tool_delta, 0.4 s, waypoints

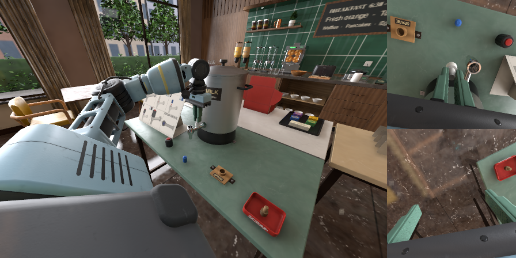R 324 121 -32, 0 100 0, -50 0 86, 110. L 18 263 533, 0 100 0, -69 0 72, 11. Camera 476, 0 51 86, 100 0 0

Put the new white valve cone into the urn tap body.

R500500500 L495553507499500500489
